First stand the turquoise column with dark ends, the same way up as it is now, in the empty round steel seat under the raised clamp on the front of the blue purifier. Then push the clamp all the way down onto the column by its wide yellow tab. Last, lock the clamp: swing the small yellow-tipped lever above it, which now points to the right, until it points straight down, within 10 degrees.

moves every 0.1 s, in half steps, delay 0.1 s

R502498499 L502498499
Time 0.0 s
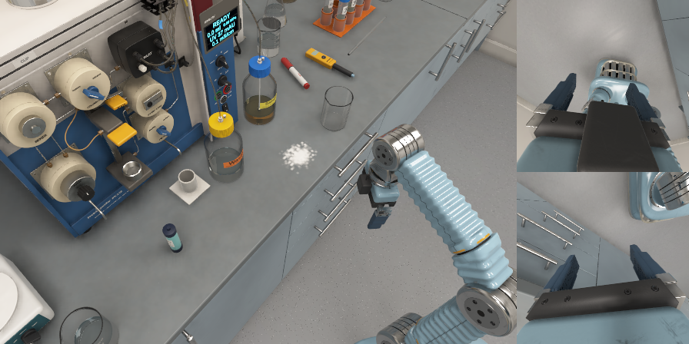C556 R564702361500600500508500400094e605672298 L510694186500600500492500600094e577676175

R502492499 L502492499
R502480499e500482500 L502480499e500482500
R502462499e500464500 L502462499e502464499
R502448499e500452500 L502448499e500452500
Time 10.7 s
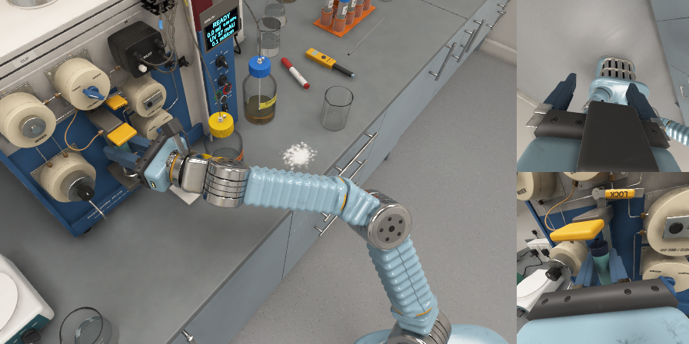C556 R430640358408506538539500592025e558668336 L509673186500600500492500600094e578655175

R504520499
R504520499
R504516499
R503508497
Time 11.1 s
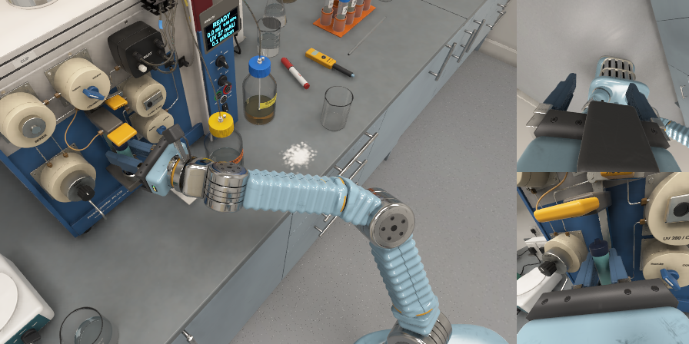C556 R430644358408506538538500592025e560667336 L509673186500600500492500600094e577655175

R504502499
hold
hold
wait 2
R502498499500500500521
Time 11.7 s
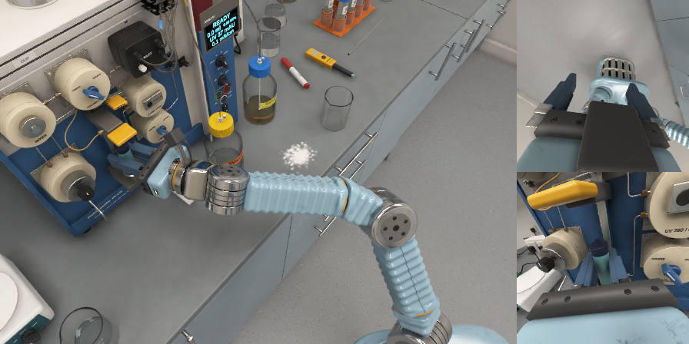C556 R430645358408506538538500592025e561667336 L509673186500600500492500600094e577655175

hold
hold
hold
hold
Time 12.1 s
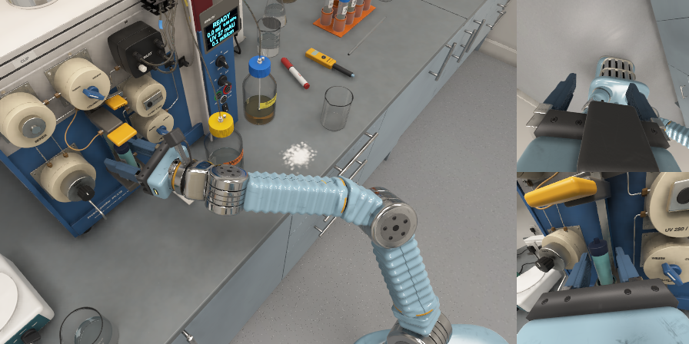C556 R430646358408506538538500592046e560667336 L509673186500600500492500600094e577655175

hold
R514492493
R535486485
R555474475
R564464472
R564446470
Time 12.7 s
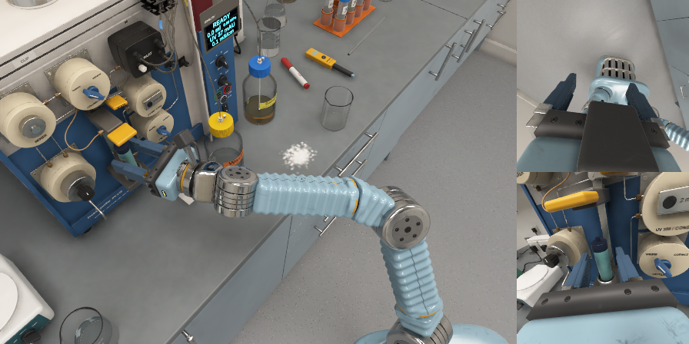C556 R437643355408506538538500592046e570661332 L510673186500600500492500600094e577655175

R561426469
R547408472501498504500
R528396479503498509500e490502502
R510404488505498513500e469514516
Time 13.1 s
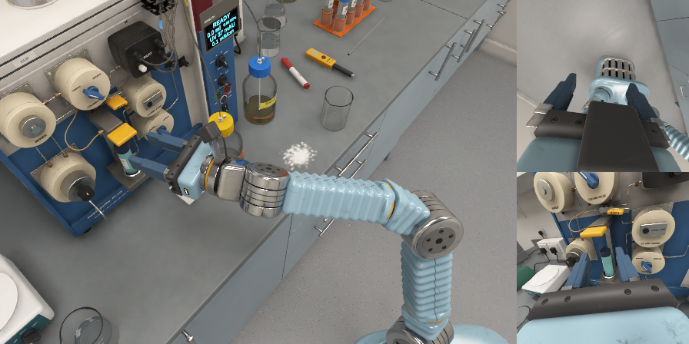C556 R447630350408505538538500592046e576658327 L510673186500600500492500600094e577655175

R500426496505500513500
R499452498
R499476498
R502490499
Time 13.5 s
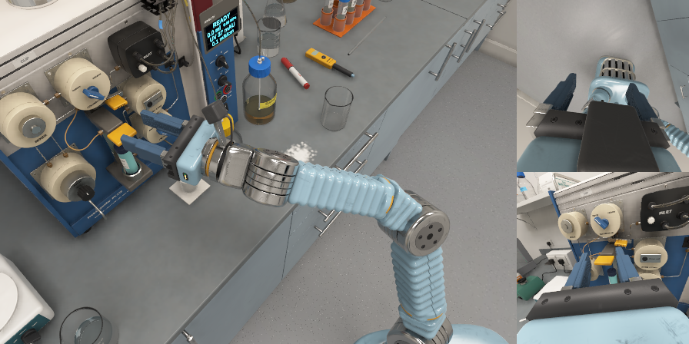C556 R448616348407497537537500593046e570660329 L509673186500600500492500600094e577655175

hold
R502496499501500502500
hold
hold
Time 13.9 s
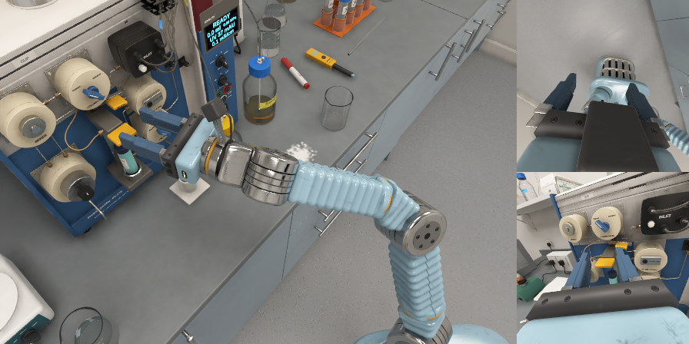C556 R448615349407496537537500593046e570660330 L509673186500600500492500600094e577655175

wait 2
R503496497
hold
R503494497
hold
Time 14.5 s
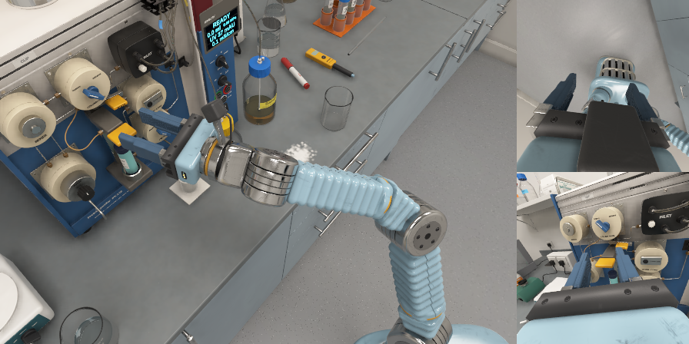C556 R448615348407496538538500593046e570660329 L509673186500600500492500600094e577655175

R504496499
hold
R500496500500500500460
R488496507500500500460
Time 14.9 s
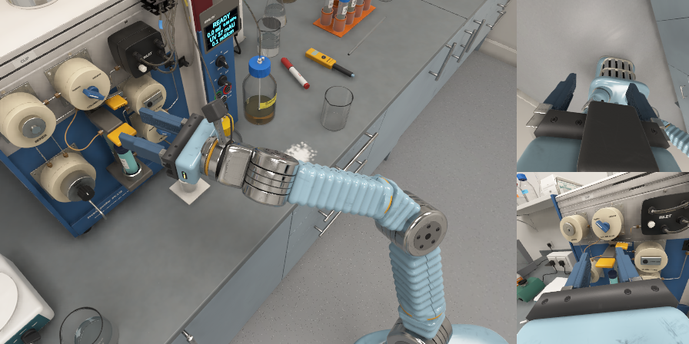C556 R448615348407496538538500593046e570660329 L509673186500600500492500600094e577655175

R473500512500500500460
R466506517
R469512514
R484520508503500501465
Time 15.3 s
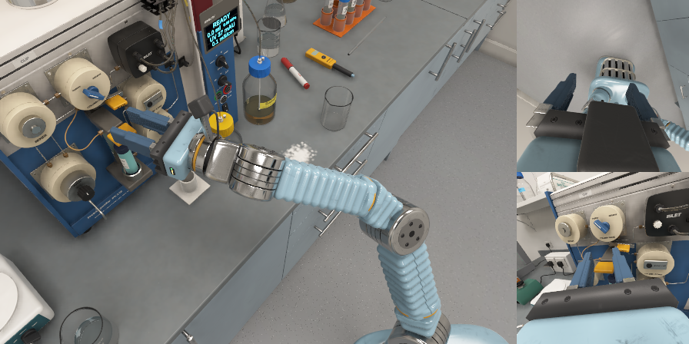C556 R442616351407497538538500593021e562664331 L509673186500600500492500600094e577655175

R495530504
R503538501
R502542499
R502538499
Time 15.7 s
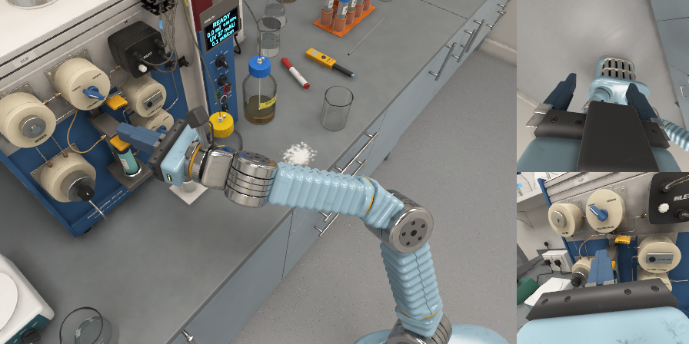C556 R441623352407496537538500593000e565663332 L510673186500600500492500600094e577655175

R502530499
R502518499
R502508499
hold
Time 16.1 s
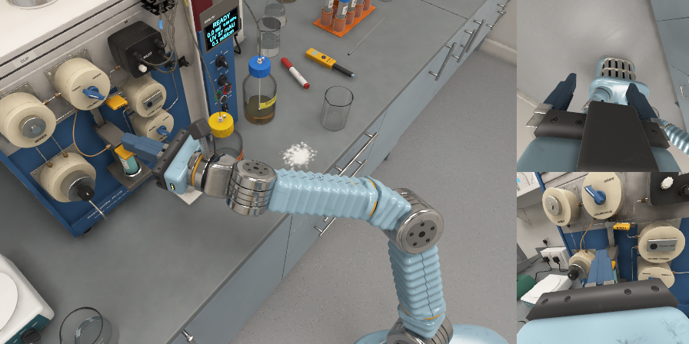C556 R441628352407495537537499593000e569661331 L510673186500600500492500600094e577655175

hold
R506482504499500503500
R511462513503500508500
R520436531505500513500
R528424547506500515500
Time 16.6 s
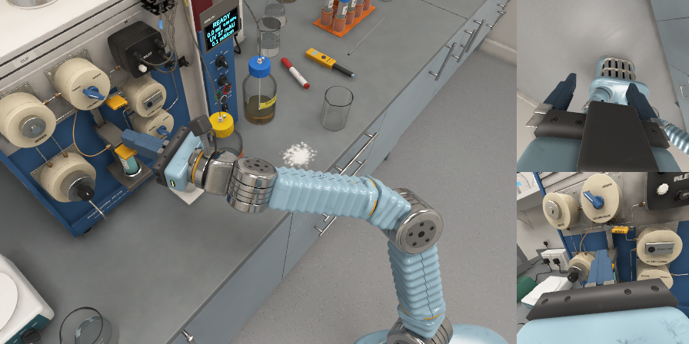C556 R442624353408492537537500593000e569661331 L509673186500600500492500600094e577655175

R522430554506500515500e485514518
R509444554507500514500
R488470547
R475488537502500506500
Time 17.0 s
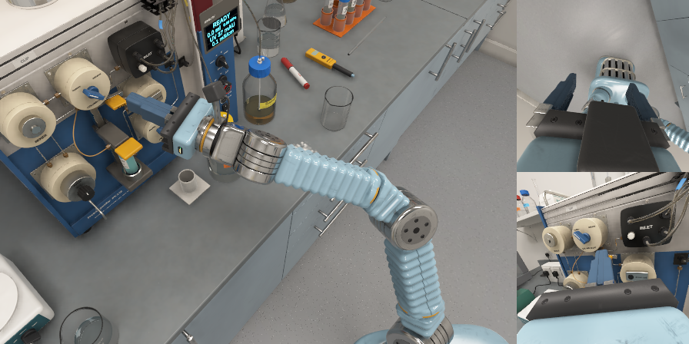C556 R445613363409483537537500593000e567664334 L510673186500600500492500600094e577655175

R475508520
R484518504
R493524492
R493524488
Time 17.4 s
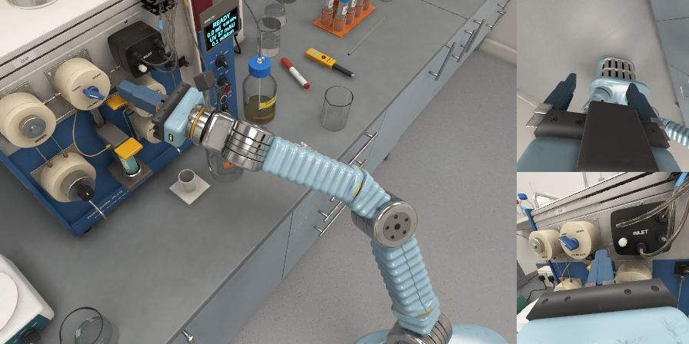C556 R440614368409481537537500593000e562667336 L509673186500600500492500600094e577655175

R489524483
R486520480
R485514476
R485510476
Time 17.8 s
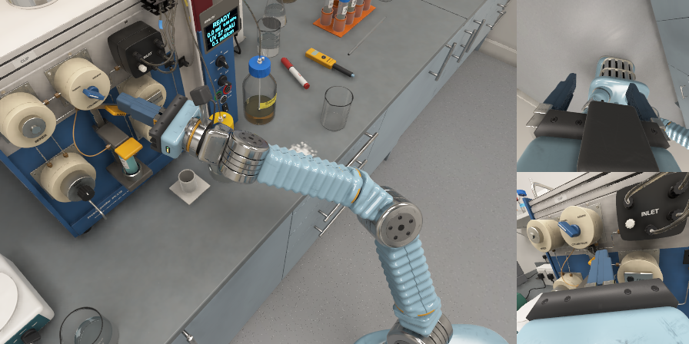C556 R438619366409481537538500593000e562666336 L509673186500600500492500600094e577655175

R485504476
R488500479
R492496484
R499496492500500500500
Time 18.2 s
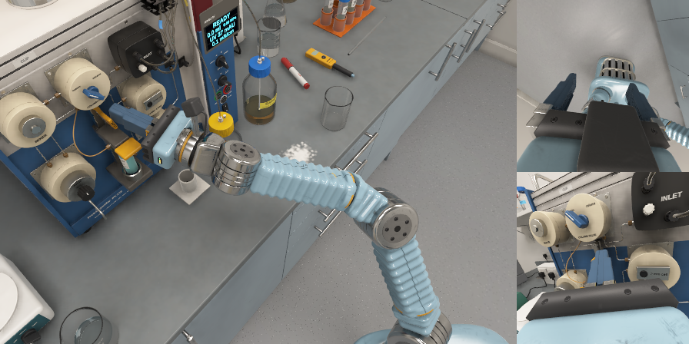C556 R435621361409481537537500593000e560667335 L509673186500600500492500600094e577655175

hold
hold
R527494492
R551494488
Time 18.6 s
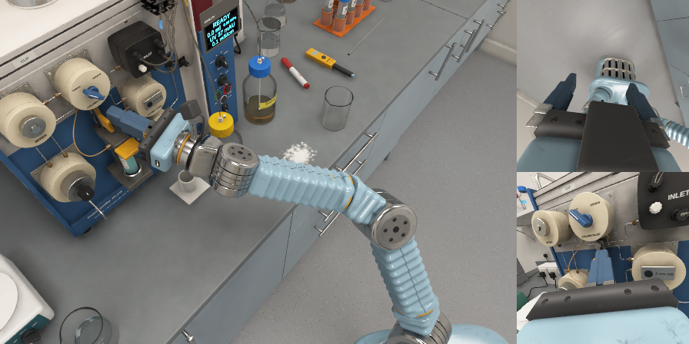C556 R436621361409481537538500593000e562666335 L509673186500600500492500600094e577655175

R571490480
R566494478
R542496482
hold
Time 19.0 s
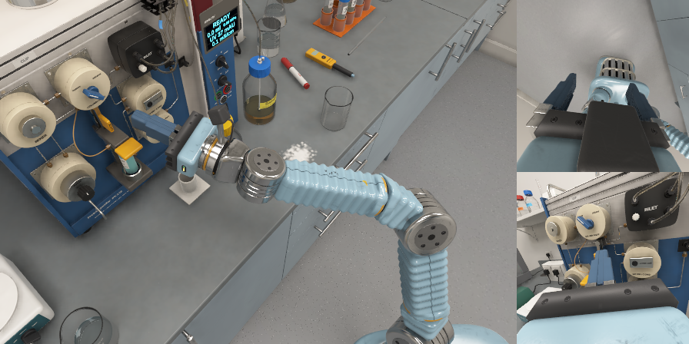C556 R448620357409481537537500593000e576658328 L510673186500600500492500600094e577655175

hold
R502498499
hold
hold
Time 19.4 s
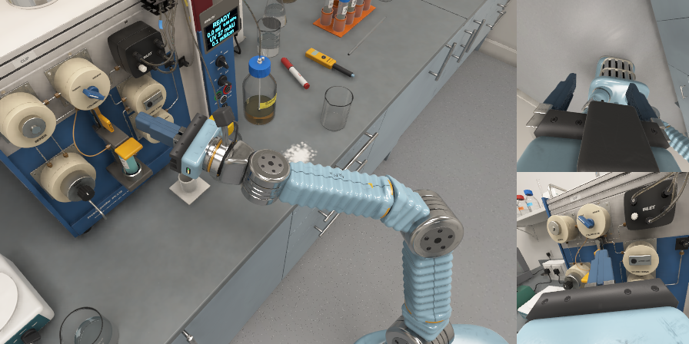C556 R448620357409481537538500593000e576658328 L509673186500600500492500600094e577655175

R526496488500500500540
R552496474500500500540
R577494459500500500540
R582498457500500500540e576468406
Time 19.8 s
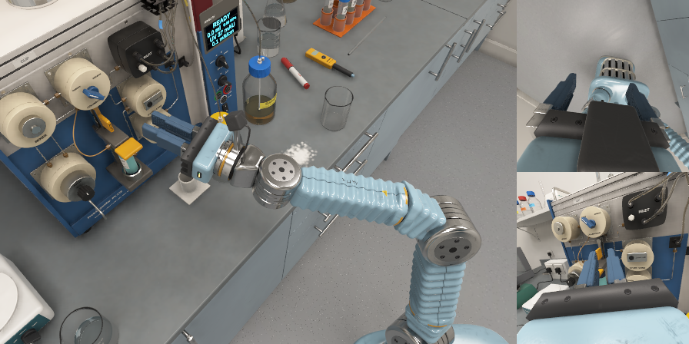C556 R456620353409481537537500593033e586653319 L510673186500600500492500600094e577655175

R570498465500500500540
R551500477500500500540
R527500488497500499532
hold
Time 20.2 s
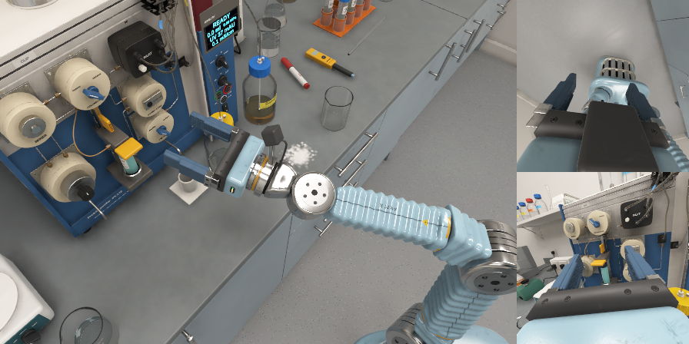C556 R466620348409481537537500593084e595651309 L509673186500600500492500600094e577655175

hold
hold
hold
hold
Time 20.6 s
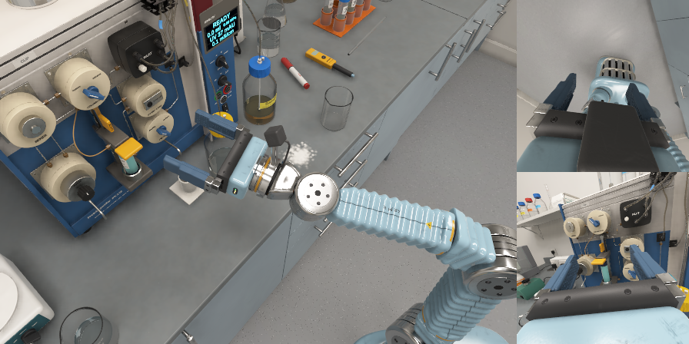C556 R467620347409482537538500593094e596651307 L509673186500600500492500600094e577655175

hold
hold
hold
hold
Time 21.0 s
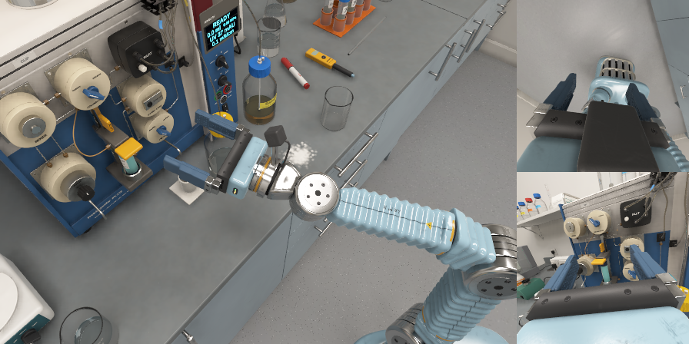C556 R467620347409482537538500593094e596651307 L509673186500600500492500600094e577655175

hold
hold
hold
hold
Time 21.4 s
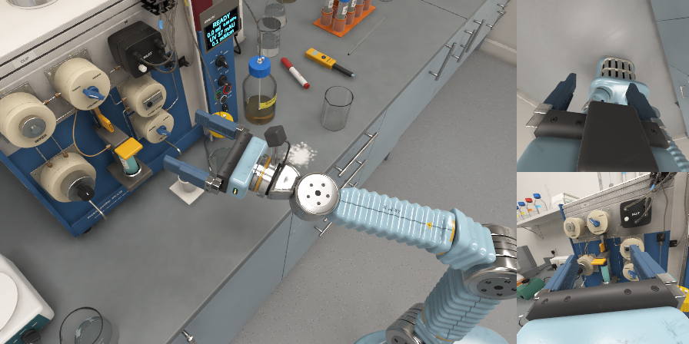C556 R467620347409482537538500593094e596651307 L509673186500600500492500600094e577655175

done
